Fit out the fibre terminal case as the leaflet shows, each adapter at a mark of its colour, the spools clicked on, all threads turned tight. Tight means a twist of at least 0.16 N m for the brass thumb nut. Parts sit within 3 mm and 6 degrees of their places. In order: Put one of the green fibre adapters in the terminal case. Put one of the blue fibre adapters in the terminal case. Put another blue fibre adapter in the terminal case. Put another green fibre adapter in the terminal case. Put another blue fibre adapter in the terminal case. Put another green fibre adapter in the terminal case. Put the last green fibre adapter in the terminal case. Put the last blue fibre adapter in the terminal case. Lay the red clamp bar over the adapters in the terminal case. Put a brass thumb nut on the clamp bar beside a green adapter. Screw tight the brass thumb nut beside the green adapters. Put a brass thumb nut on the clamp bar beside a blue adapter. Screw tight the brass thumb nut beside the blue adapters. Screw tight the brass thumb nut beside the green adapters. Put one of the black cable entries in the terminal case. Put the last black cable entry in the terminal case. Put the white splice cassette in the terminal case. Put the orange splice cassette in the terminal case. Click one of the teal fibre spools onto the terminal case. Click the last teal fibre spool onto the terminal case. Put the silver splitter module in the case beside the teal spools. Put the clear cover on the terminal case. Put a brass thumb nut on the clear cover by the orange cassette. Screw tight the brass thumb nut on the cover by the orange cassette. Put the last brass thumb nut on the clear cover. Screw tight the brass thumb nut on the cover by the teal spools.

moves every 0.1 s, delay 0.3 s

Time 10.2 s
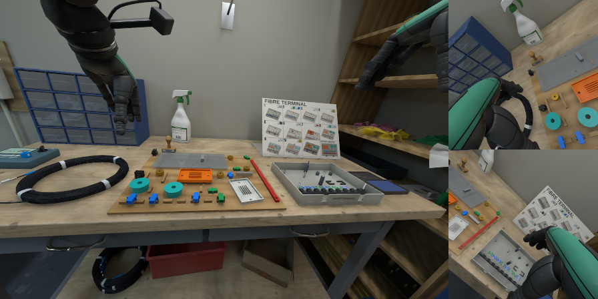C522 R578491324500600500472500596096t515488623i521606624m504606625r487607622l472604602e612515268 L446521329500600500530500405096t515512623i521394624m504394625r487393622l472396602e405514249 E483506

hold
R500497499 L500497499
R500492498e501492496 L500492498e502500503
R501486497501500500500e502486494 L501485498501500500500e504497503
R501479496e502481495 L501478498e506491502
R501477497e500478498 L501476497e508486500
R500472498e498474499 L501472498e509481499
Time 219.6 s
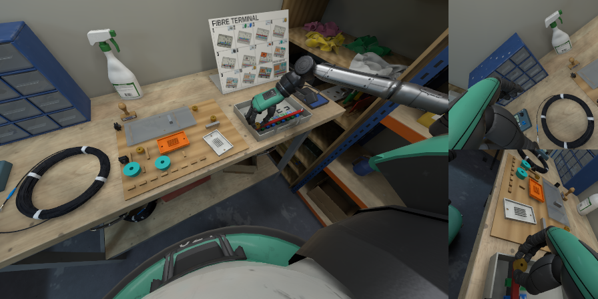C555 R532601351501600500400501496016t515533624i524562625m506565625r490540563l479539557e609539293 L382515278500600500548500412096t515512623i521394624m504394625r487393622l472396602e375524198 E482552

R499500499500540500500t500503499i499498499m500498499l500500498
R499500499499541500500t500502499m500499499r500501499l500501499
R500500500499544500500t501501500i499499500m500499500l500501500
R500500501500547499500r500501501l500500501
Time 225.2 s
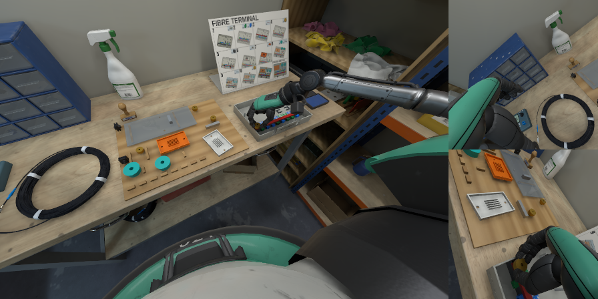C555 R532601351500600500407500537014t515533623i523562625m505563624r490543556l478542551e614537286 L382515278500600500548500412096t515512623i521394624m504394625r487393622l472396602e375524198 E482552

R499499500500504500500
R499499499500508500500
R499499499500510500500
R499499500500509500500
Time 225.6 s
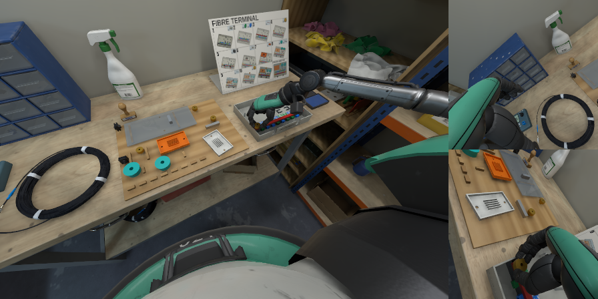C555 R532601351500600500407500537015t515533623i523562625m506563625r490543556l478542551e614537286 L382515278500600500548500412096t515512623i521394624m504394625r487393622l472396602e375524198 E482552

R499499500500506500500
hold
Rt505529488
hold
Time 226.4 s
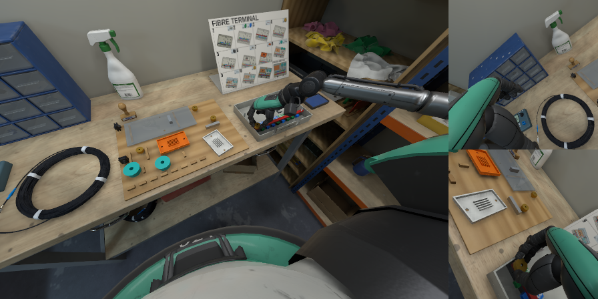C555 R532601351500600500414500551015t514533624i523562625m506564625r490543556l478542551e614536285 L382515278500600500548500412096t515512623i521394624m504394625r487393622l472396602e375524198 E482552

Rt500499500i500502500m501502500
Rt500499499i500502500m500502500
Rt500494499i500506500m500505500r500499501l500499501
Rt501492500i500507500m500507500r500499502
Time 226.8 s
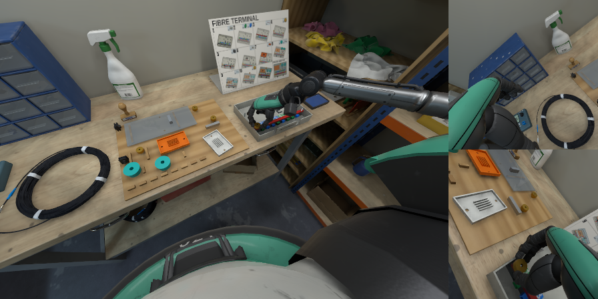C555 R532601351500600500414500551018t513531624i524563625m506565625r490543556l478542551e615536285 L382515278500600500548500412096t515512623i521394624m504394625r487393622l472396602e375524198 E482552

Ri500505500m500505500r500498506l500499504
Rt501497501m500501500r500499504l501499503
Rr500498507l501499506
R500499500r500499505
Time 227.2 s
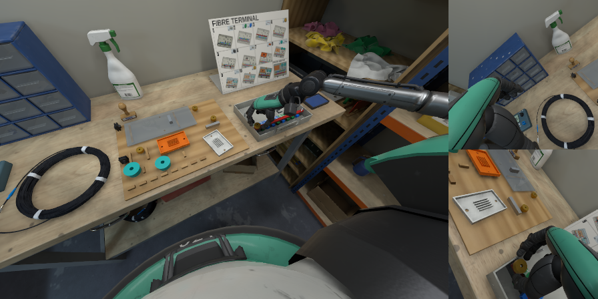C555 R531601351500600500414500551032t514524624i524570625m507572625r490542557l478541552e615536285 L382515278500600500548500412096t515512623i521394624m504394625r487393622l472396602e375524198 E482552

R501499501l501499504
R501499501500499500500r500500502l500500502
R500500500500498500500
Rl500500501
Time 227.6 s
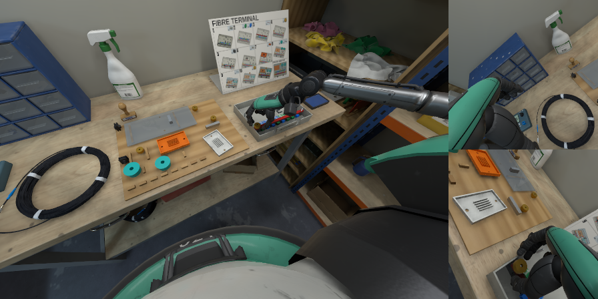C555 R532601351500600500414500551034t514522624i524571625m506572625r490540564l478539557e615536285 L382515278500600500548500412096t515512623i521394624m504394625r487393622l472396602e375524198 E482552

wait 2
R501500500500501500500t501502500
R501501500500503500500t501509499i500497500m500497500r500500499l501500499
Rt500505500i500496500m500496500r500500501l501500500
Rt500508500i500491500m500491500r500500501
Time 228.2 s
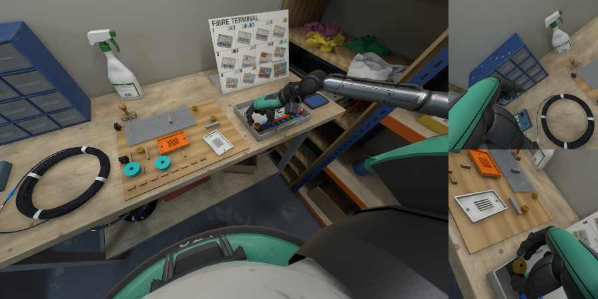C555 R532601351500600500413500549034t514522624i524571625m506571625r490540566l478539560e614536285 L382515278500600500548500412096t515512623i521394624m504394625r487393622l472396602e375524198 E482552

Rt500503500i500497500m500498500r500500501
Rt502519494i499492498m499492497r500500497l500500498
Rt504531486i498486494m499486493
Rt505536482i497482493m499483492l501500497
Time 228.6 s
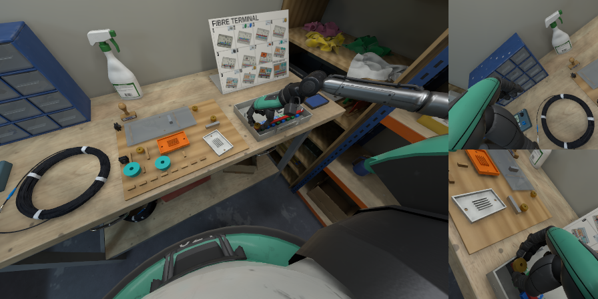C555 R532601351500600500414500551023t515529624i524566625m506567625r490540566l479539559e615536285 L382515278500600500548500412096t515512623i521394624m504394625r487393622l472396602e375524198 E482552

Rt504533484r500500497l501500497
Rt504534484i497482494m500483493r500500497
Rl500500498
R499499500500501500500t504534483m500484493r500500497l500500498
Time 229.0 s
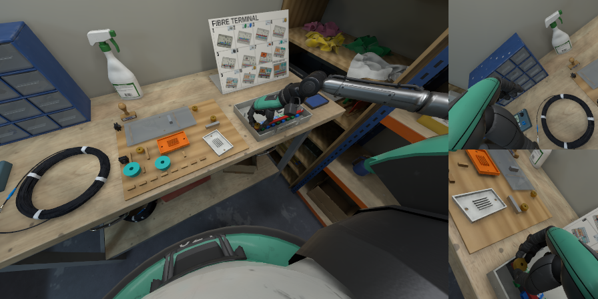C555 R532601351500600500414500551015t515534623i524564624m506564624r490540564l479539558e615536285 L382515278500600500548500412096t515512623i521394624m504394625r487393622l472396602e375524198 E482552

R499499499500505500500
R499499499500510500500t504533484r500501497l500501498
R499499499500513500500
R499499499500513500500t504532484i497484494m500485493r500501498l500501498
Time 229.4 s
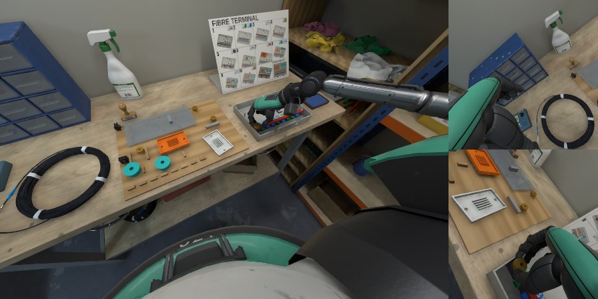C555 R532601351500600500414500552014t515534623i524563625m506563624r490540561l479539554e615536285 L382515278500600500548500412096t515512623i521394624m504394625r487393622l472396602e375524198 E482552

R499499499500513500500
R499499499500513500500
R499499500500513500500t505531485r499501499l500501499
R499499500500513499500
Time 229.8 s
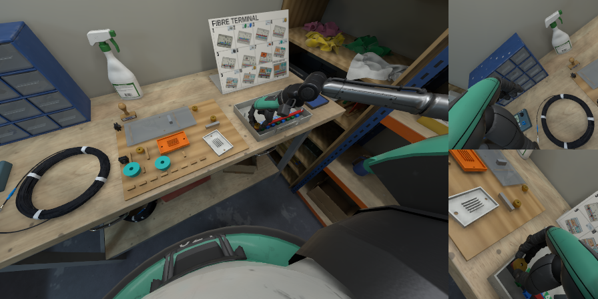C555 R532601351500600500424499565014t515534623i524563625m506563624r490541558l479540552e615536284 L382515278500600500548500412096t515512623i521394624m504394625r487393622l472396602e375524198 E482552

R499499499499514499500
R499500499499514500500r500502499l500501500
R499500500500513500500
R499500500500512500500
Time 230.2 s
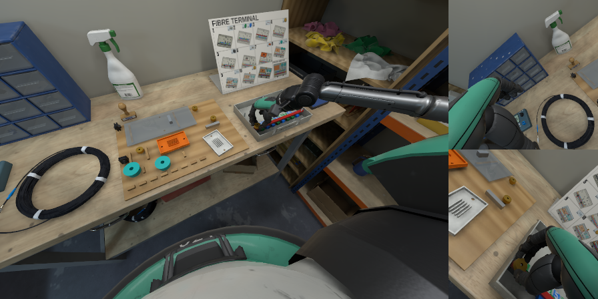C555 R532601351499600501435499576015t514533623i524563625m506564624r490541557l478541551e615536284 L382515278500600500548500412096t515512623i521394624m504394625r487393622l472396602e375524198 E482552

R499500500500508500500
hold
hold
R499500500499506499500
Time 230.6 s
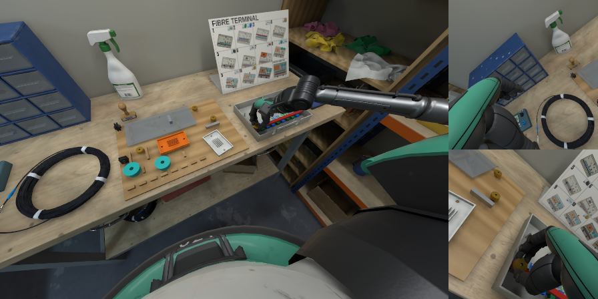C555 R532601351499600501453499588015t514533623i524563625m506564624r490543556l478542551e615536285 L382515278500600500548500412096t515512623i521394624m504394625r487393622l472396602e375524198 E482552

R499500500499511499500
R499500500500509500500
hold
hold
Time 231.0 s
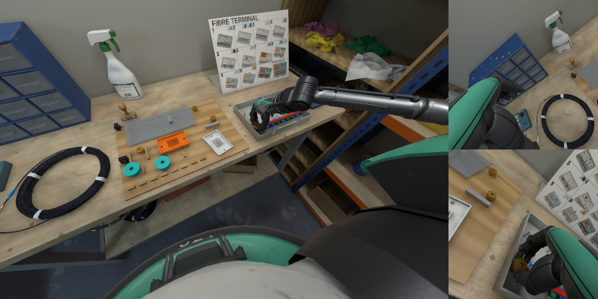C555 R531601351500600500458499591015t514533623i523563625m506564624r490543556l478542551e614537285 L382515278500600500548500412096t515512623i521394624m504394625r487393622l472396602e375524198 E482552

hold
R499500500499505499500
R499500500499510499500e496500507
R499500500500509500500
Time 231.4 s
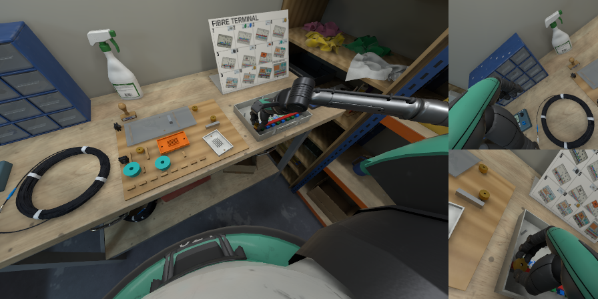C555 R531601351499600501466499594015t514533623i523563625m506564624r490543556l478542551e614537286 L382515278500600500548500412096t515512623i521394624m504394625r487393622l472396602e375524198 E482552

hold
hold
hold
R500500500499505499500
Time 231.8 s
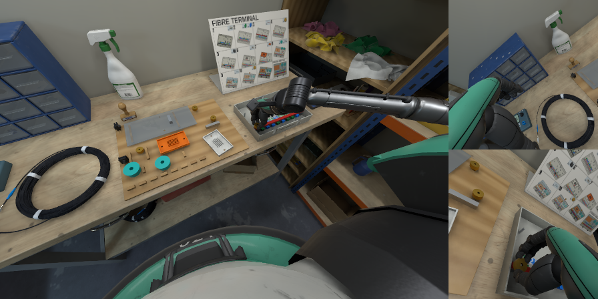C555 R531601351500600501475499597015t514533623i523563625m506564624r490543556l478542551e613537288 L382515278500600500548500412096t515512623i521394624m504394625r487393622l472396602e375524198 E482552

R500500500499510499500
R499500500500509500500
hold
R500500500
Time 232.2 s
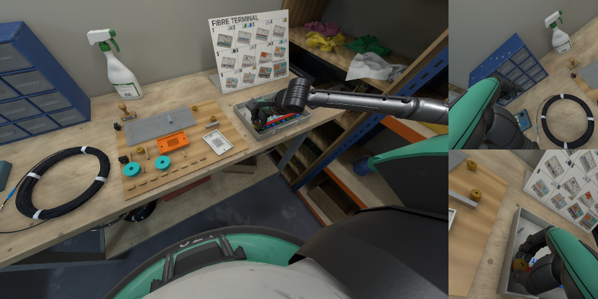C555 R531601351500600500478499598015t514533623i523563625m506564624r490543556l478542551e612538288 L382515278500600500548500412096t515512623i521394624m504394625r487393622l472396602e375524198 E482552

hold
hold
R500500500499506499500
R500500500499510499500
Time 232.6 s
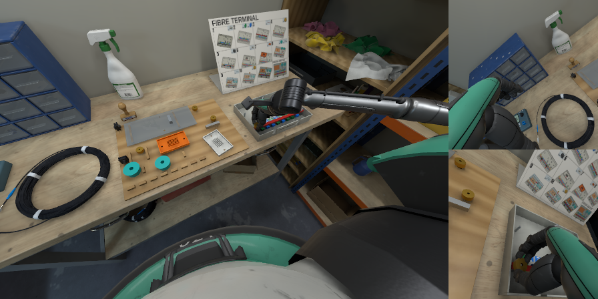C555 R531601351499600501486499599015t515533623i523563625m506564624r490543556l478542551e611538289 L382515278500600500548500412096t515512623i521394624m504394625r487393622l472396602e375524198 E482552

R500500500500508500500
hold
R500500500500501500500
hold
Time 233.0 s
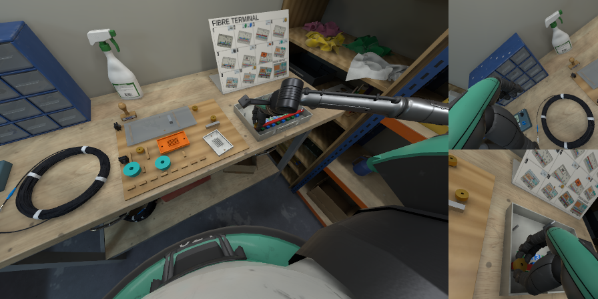C555 R531601351500600500495500600015t515533623i523563625m506564624r490543556l478542551e611539290 L382515278500600500548500412096t515512623i521394624m504394625r487393622l472396602e375524198 E482552

hold
R500500500500506500500
R500500501500511500500
hold
R500500500499503500500
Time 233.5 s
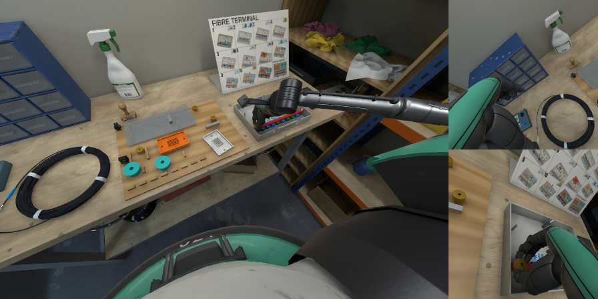C555 R531601351500600501496499600015t515533623i523563625m506564624r490543556l478542551e610539291 L382515278500600500548500412096t515512623i521394624m504394625r487393622l472396602e375524198 E482552

hold
hold
R500500501500506499500
R500500501500511499500
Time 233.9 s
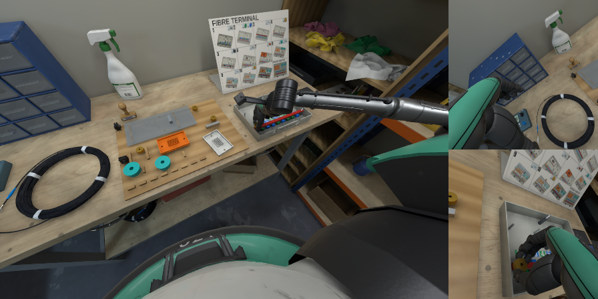C555 R531601351500600501506499600015t515533623i523563625m506563624r490543556l478542551e609541293 L382515278500600500548500412096t515512623i521394624m504394625r487393622l472396602e375524198 E482552

R500500501500509500500
hold
hold
R501500501500506500500
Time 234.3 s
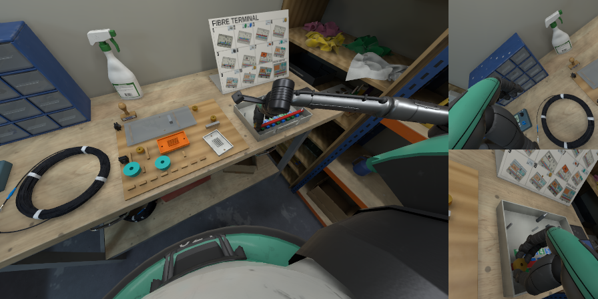C555 R531601352500600500514500599015t515533623i523563625m506563624r490543556l478542551e607542294 L382515278500600500548500412096t515512623i521394624m504394625r487393622l472396602e375524198 E482552

R501500501500510500500
R500501501500508500500
hold
hold
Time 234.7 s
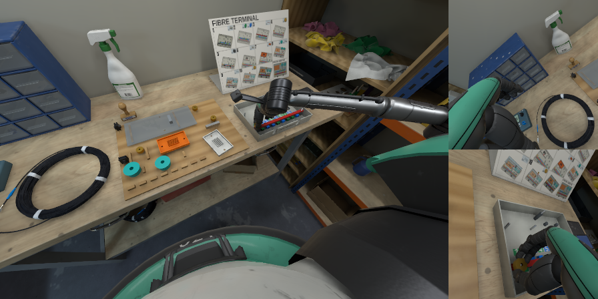C555 R531601352500600500518500598015t515533623i523563625m506563624r490543556l478542551e606542295 L382515278500600500548500412096t515512623i521394624m504394625r487393622l472396602e375524198 E482552

R501501501499506499500
R501501501499511499500
R501501501500509500500
hold
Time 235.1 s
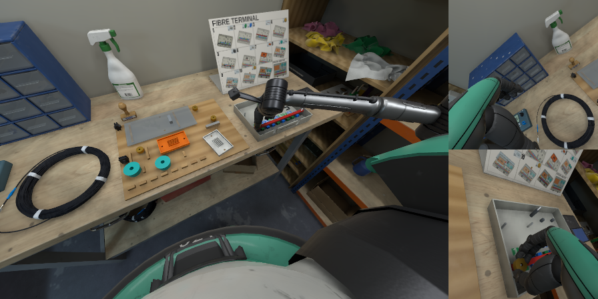C555 R531601352499600501527499596015t515533623i523563625m506563624r490543556l478542551e605543297 L382515278500600500548500412096t515512623i521394624m504394625r487393622l472396602e375524198 E482552

R501501501500501500500t505533485m499486494
hold
hold
R501501501500506500500
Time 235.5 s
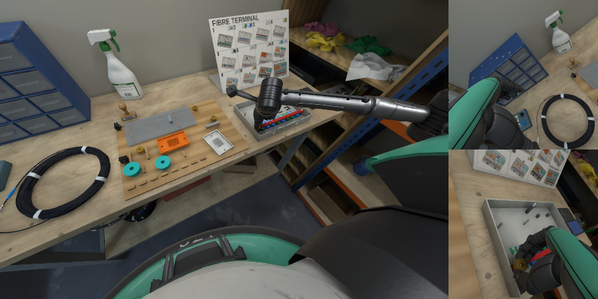C555 R531601352500600500537500593015t515533623i523563625m506563624r490543556l478542551e603544298 L382515278500600500548500412096t515512623i521394624m504394625r487393622l472396602e376524198 E482552

R501501501500511500500
hold
R501501501500503499500
hold
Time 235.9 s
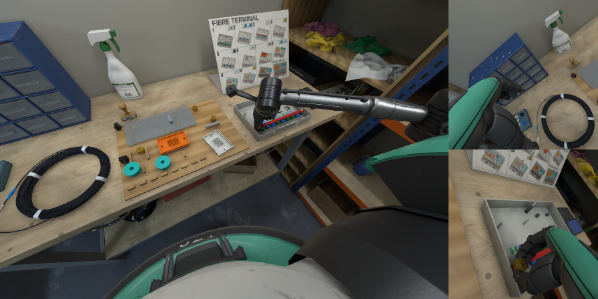C555 R531601352500600500540500592015t515533623i523563625m506563624r490543556l478542551e602545299 L382515278500600500548500412096t515512623i521394624m504394625r487393622l472396602e375524198 E482552

hold
R502501502500506500500t505532485e496498504
R502501502500511500500
R502501502500509500500
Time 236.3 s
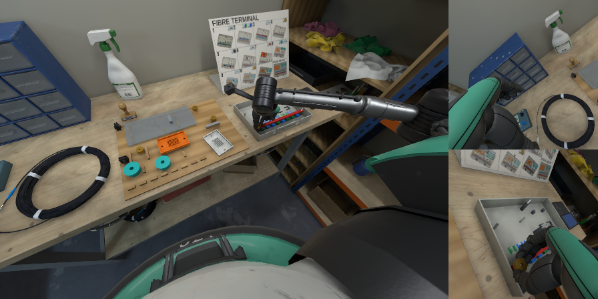C555 R531601352500600501546499589015t515533623i523563625m506563624r490543556l478542551e600546301 L382515278500600500548500412096t515512623i521394624m504394625r487393622l472396602e375524198 E482552

hold
hold
R502501502500506500500
R502501502500511500500
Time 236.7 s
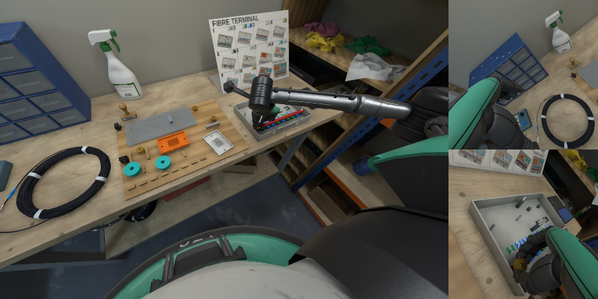C555 R531601352500600501555500584015t515533623i523563625m506563624r490543556l478542551e599546302 L382515278500600500548500412096t515512623i521394624m504394625r487393622l472396602e376524198 E482552

R502501502500509500500
hold
hold
Rt503532485m500488495
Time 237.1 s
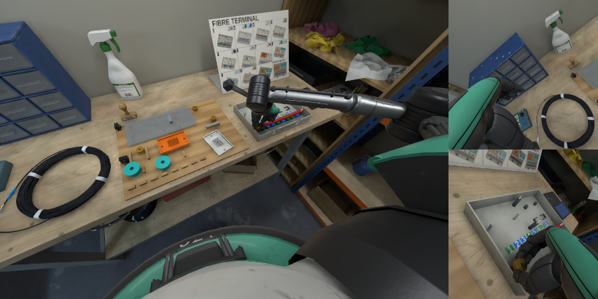C555 R531601352500600501560500580015t515533623i523563625m506563624r490543556l478542551e597547303 L382515278500600500548500412096t515512623i521394624m504394625r487393622l472396602e375524198 E482552

Rt502525490i498488495m500491496
Rt501509498i499496499m500497499
Rt500499500i500501500m500501500
Rt500499500i500502500
Rt500499499i500502500m500502500
Rt500499499i500503500m500503500
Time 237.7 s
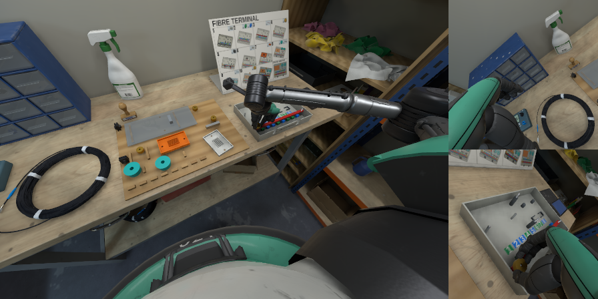C555 R531601352500600501564500577016t515531624i523563625m505563624r490543556l478542551e596547304 L382515278500600500548500412096t515512623i521394624m504394625r487393622l472396602e375524198 E482552

Rt500495499i500506500m500506500r500499501l500499501
Rt500493500r500499502l500500503
Rt500493501i500504501m501504501r500498506l500499504
Rt500494501r500499504l501498506
